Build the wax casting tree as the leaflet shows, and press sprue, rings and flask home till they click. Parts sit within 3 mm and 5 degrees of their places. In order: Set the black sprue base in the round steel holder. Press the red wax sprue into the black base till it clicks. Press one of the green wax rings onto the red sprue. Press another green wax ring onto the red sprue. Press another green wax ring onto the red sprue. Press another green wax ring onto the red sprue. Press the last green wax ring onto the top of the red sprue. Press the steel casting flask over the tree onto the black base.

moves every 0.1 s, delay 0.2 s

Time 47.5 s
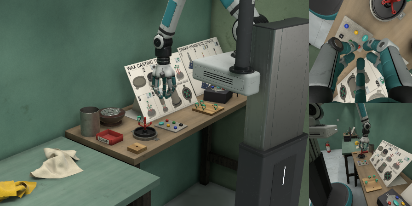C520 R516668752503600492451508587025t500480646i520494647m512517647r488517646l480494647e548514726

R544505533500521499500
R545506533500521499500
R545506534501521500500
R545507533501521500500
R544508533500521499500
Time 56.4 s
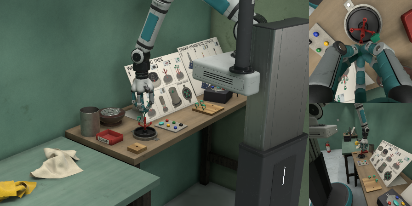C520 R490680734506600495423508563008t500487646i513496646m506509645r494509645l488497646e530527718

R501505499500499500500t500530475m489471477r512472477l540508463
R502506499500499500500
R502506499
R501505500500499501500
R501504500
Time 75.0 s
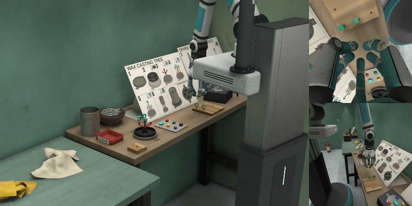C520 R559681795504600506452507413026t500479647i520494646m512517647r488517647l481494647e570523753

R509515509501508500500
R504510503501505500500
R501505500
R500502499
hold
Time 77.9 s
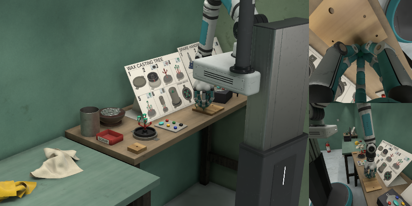C520 R566698802505600505437507423010t500486647i514496646m506510646r493511646l488497646e573540765

R501498500m479468466r519470469
R501493499i464509468
R499487498r519470470
R494479492500498499500
R487473484500495499500
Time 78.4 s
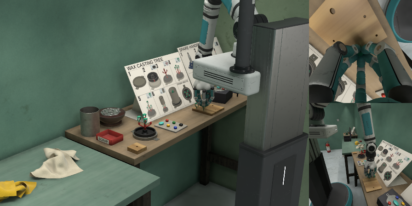C520 R566696802505600505437507423007t500487646i513497645m505509646r494510645l488498646e574538764

R477472474500490500500
R470476467500485500500i463509467m481468466l538509465
R467480463500480500500
R467484462500477501500
R467486461499475501500t500530477i463509467m481468467r518471471
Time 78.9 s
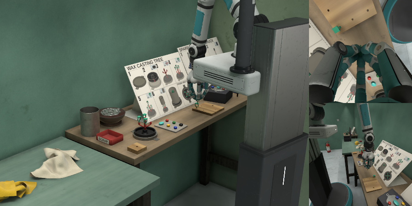C520 R553682787504600507456508411007t500487646i513497645m505509645r495509644l488497646e565524752

R466488461499474500500
R466489461500473500500
R466490461499473501500
R466491461499474501500
R466492461499474501500t500530476i463508467m482468468r517471472l538509465
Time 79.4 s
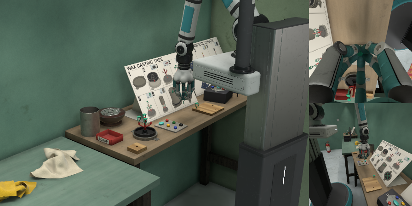C520 R533676766500600508505508400007t500487646i513497645m505509645r495509644l488497646e555517737

R466492461499473501500
R466493461499473501500
R466495461500474501500
R466497461500475500500
R467501463499477500500t500531476i462508466m482469469r516471473l539508464
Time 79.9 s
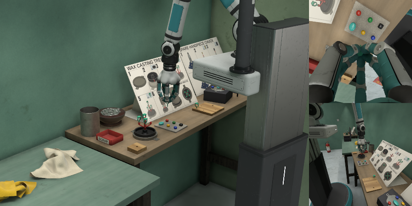C520 R514672744496600507552508415007t500486646i513496645m506509645r495509644l488497646e545514721

R470505466499481501500
R477511474499487501500
R485515483499491500500
R493514492
R499510497
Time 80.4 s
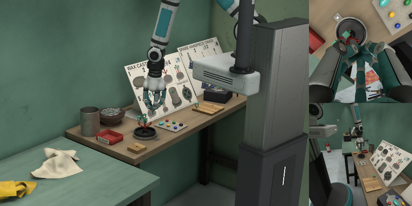C520 R499677728495600505577507436007t500486646i513496645m506509645r494509644l488497646e535518712

R501506499500500501500t500531475m483469470r515472474
R501502500
hold
hold
hold
hold
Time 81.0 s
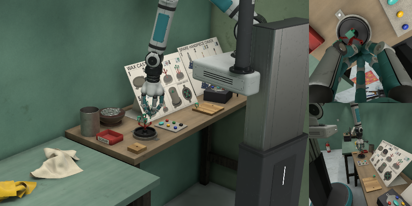C520 R498680727494600505577507437007t500486646i513496645m506509645r494509644l488497646e533521713

R502500500m484469471r514472475
R502499501
R502499501
R502499500
hold
Ri461507465m485469472r514472476l540508463
R501500500
R501501500500499500500
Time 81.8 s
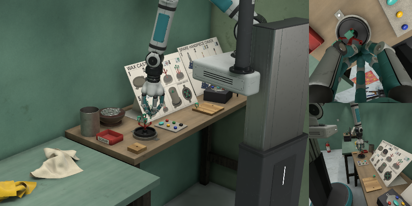C520 R499680728494600505577507437007t500486646i513496645m506509645r494509644l488497646e533521713

R502503499
R502505499500499501500
R502506499500499501500t500530476i464507469m487472476r511474480l538507466
R501506499t500525482i470504478m492477484r506480488l532504475
R501505500m493478485r505481488
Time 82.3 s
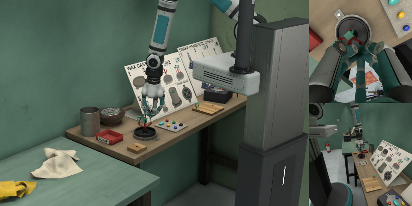C520 R499683727494600505578508438007t500486646i513496645m506509645r494509645l488497646e532523713

R501503500t500526482
Rt500528479i469504477r506480487
hold
hold
R501502500t500527480
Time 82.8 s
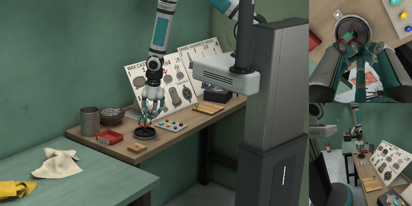C520 R499684727494600505578508438008t500486646i513495646m506509646r494510645l488496646e531524714

R501505500
R501505500
R502507500t500529478i466506473m490474481r508477484l535506471
R502509500t500531475i463507468m488472477r510474480l537507467
R502510500t500530477i464512466m477468464r521470466l537512465
R502510500i464512467r521470467
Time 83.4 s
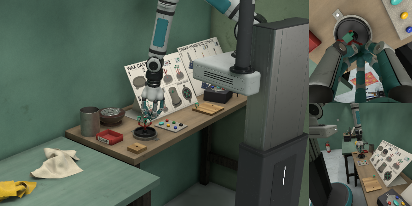C520 R498685727494600505578508438008t500486646i513495645m506509646r494510645l488497646e530525714

R502510499t500529478r520470468l537511466
hold
hold
R502505499
R502501499t500523484i470509477m482474475r516476478l530508476
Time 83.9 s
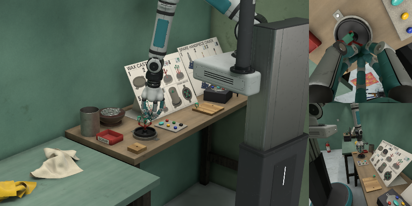C520 R498686727493600505578509438007t500487646i513496645m506509646r495510644l489498645e529526714

R502500500t500508496i489503494m493490494r506491494l511503494
R502498500t500500499i499500500m500499500r501500500l501500500
Rt500500499i500499500m500500499r500500499l500500499
Rt500500499i500500499m500500499r500500499l500500499
Ri500500499m500500499r500500499l500500499
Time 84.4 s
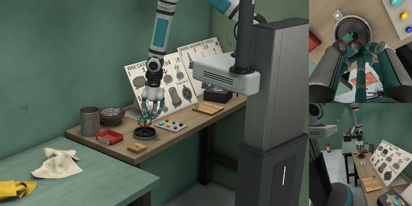C520 R498685727494600505578508438011t500485647i515496646m507510647r494511646l487497647e530525714

Rt500499499i502500499m501501499r500501499l499500499
Rl499500499
Rt500499499l499500499
Rt500499500
Ri499500500
R502498500t500500501m501502501r499501501l499499501
R502493500t500500501i500499501m502503501r498501502l498499502
R502486500t500497501i503498502m503504501r496504502l496498502
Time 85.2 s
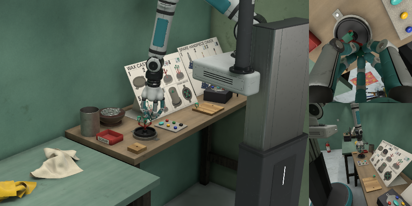C520 R498685727494600505578508438015t500482646i517495645m508512646r493513644l485496645e530525714

R504476504500501500500i503498501m503504500r496503501
R509468510500503500500l497498500
R517468523500508500500r498502500
R526474534500512500500i501500500
R530483541500517500500
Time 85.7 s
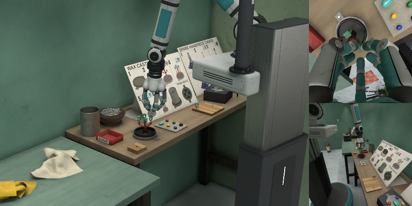C520 R501674731494600505576508435024t500480647i519493646m512517646r489516646l481494647e537517713

R531491543500521500500
R532498543500523499500
R533502543500524499500
R533504544501525500500
R532506544501525500500
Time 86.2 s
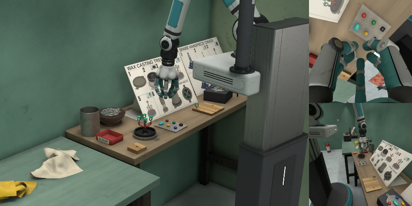C520 R517668754496600506547507412026t500479647i520493646m512517646r488517646l480493646e550511724

R532507544500525499500
R532509544500525499500
R532510544501525500500
R532511543501525500500
R531512543501525499500
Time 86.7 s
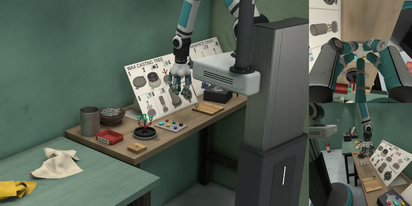C520 R536673780500600507496507400026t500479647i520493646m512517646r488517646l480493646e560517742

R531514542501524499500
R529517540501523500500
R526519536500522500500
R520519527500519499500
R514519518501515499500
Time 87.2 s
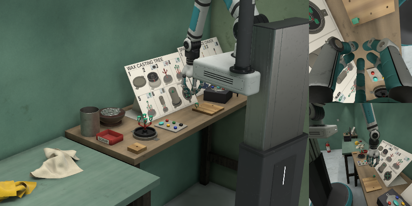C520 R552682803503600506453507412026t500479647i520493646m512517646r488517646l480493646e568528756

R507515509501510500500
R503510504501506500500
R501505501
R501503499
hold
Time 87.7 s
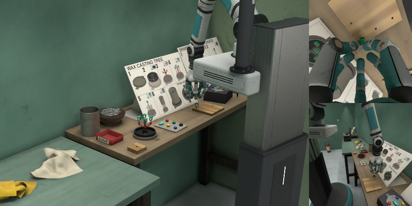C520 R556689809505600506438507422026t500479647i520493646m512517646r488517646l480493646e569536761

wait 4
R500499499
hold
R500499499
R500499499
hold
R501500499
R503503500500502500500
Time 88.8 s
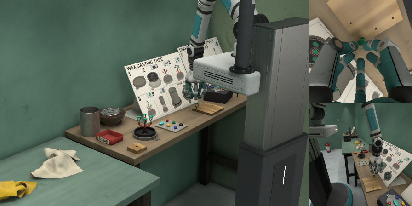C520 R556689808505600506438508422026t500479647i520493646m512517646r488517646l480493646e569536761

R505508500500503500500
R505514500500502500500
R504517500500501500500
R502514500
R501509499t500502499i499501500m500499500r500499500l501500500
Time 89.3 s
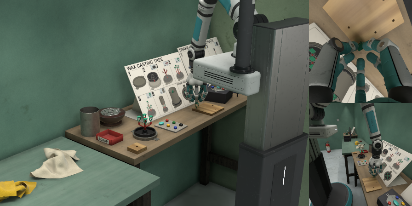C520 R558695809505600506436508424026t500479647i520493646m512517646r488517646l480493646e569541764

R500504499t500506499i496502500m498497500r502496500l504502500
R500502499t500505500
Rt500504500i495501500m498496500r503496500l505502500
Rt500504500i495501500m498496500r503496500l505501500
Rt500504500i495501500m497496500l505501500
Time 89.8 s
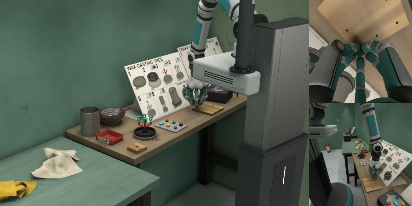C520 R558698809505600506436508424018t500485646i516495647m510514646r490514646l484495647e569543765

Rt500499500i499500500m497496500r501500500l503501500
Rt500510494i484505490m491488491r510487491l516505490
Rt500522485i470510476m483476478r518475477l530509476
Rt500530477i462513463m478469465r522468465l538512463
Ri462511465m480471469r519470469l537510465
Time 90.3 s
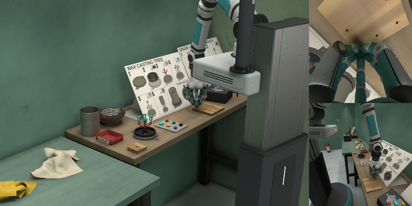C520 R558698809505600506436508424010t500486646i513496647m507511646r493511646l487496647e569543765

Ri463510466m482472471r518471471l536509467
R501498499m482472472r517471472
R501494499
R500487498
R496477494500498500500m483472472l537508466
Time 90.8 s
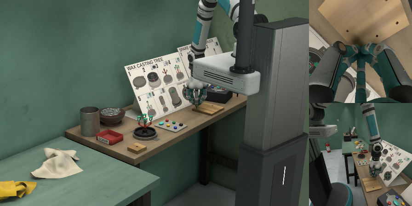C520 R558697809505600506436508424008t500487646i513497645m506509644r495510644l488497645e569542765

R491470488500496500500
R483469478500492500500
R476471469500488500500t500529477i463509466r516471473
R473475464500483500500
R472479463500480500500
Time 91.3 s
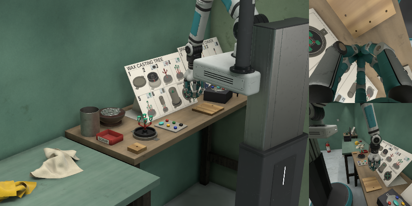C520 R552684801505600507443508418008t500487646i513497645m506509644r495510644l488497645e568532758

R471483462499477500500i462509466m484472473r515471473l537507466
R470485462499476500500
R470487461500476501500
R470488461500476501500
R470489461499476500500i462509465m485472474r514471474
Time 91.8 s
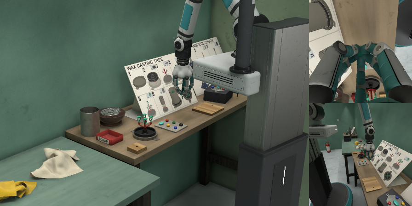C520 R534674779501600508486508401008t500487646i513497646m506509644r495509644l488497645e557518740

R470490461499475500500
R470491461499475501500
R470491461499476501500r514472475l538508465
R470492460499476500500
R469493460500476500500t500530476m486472475r513472476
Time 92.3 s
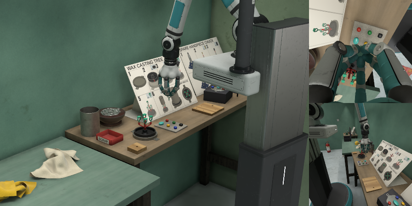C520 R518669759498600508528508404008t500487646i513497645m506509644r494509644l488497645e551514729

R469494461500477501500
R470496461499478501500
R471501463499480501500
R473505466499484500500
R480510473499489500500i461509464m487473476r512472477l538507464
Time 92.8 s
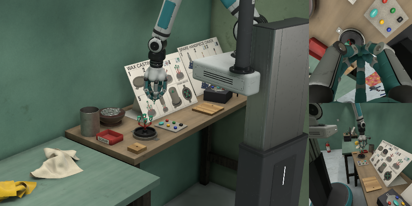C520 R499667735495600506569508428008t500487646i513497645m506509644r494509644l488497645e542512713

R487514482499493501500
R494513492500496501500
R500509497
R502505499
R502503500
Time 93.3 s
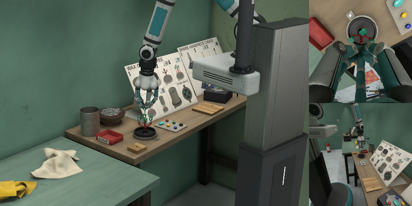C520 R492673726494600505578508437008t500487646i513497645m506509644r494509644l488497645e535517709

Rt500530475i461508464m488473477r511472478
hold
hold
hold
hold
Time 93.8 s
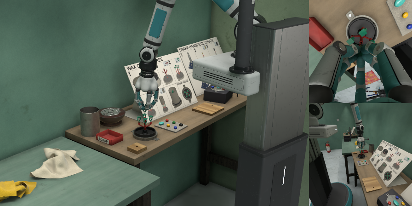C520 R492674726494600505577508437008t500487646i512496645m506509644r494509644l488497645e535518710

R502499501i461508463m489473478r510472478
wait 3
R501500499m490473479r509472479
R501502500500499500500
R501504500
R501506500499499501500
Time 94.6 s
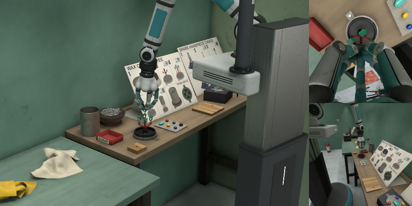C520 R492675727494600505578508438008t500487646i512496645m506509644r494509644l488497645e534519710

R501506500
R501505500m491473479r508473480l539506464
R501503500
R502502500
Rt500531475i461508464m491473480
